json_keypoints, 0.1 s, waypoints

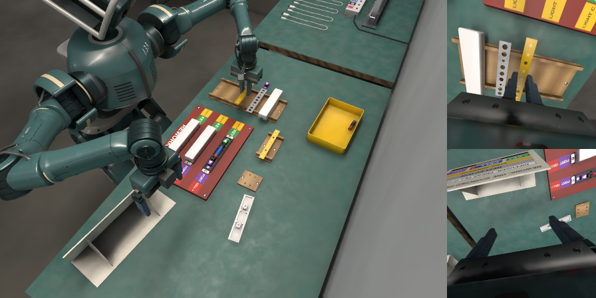R 459 -268 995, 0 0 -100, 0 100 0, 110. L 343 315 826, 0 0 -100, -100 -8 0, 17. Base. Camera 810 -506 1682, -35 50 -79, 83 56 -1
{"right": {"points": [459.3, -268.4, 1115.1, 459.4, -333.5, 995.1, 459.3, -203.5, 995.1]}, "left": {"points": [342.4, 314.7, 945.7, 324.0, 313.5, 825.6, 361.0, 316.4, 825.7]}, "base": [0.0, 0.0, 0.000]}

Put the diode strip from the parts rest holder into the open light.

{"right": {"points": [459.1, -268.2, 1114.3, 459.1, -333.2, 994.3, 459.0, -203.2, 994.3]}, "left": {"points": [369.6, 200.7, 958.7, 353.0, 199.0, 838.7, 385.4, 201.9, 838.6]}, "base": [-0.1, -0.2, 0.000]}
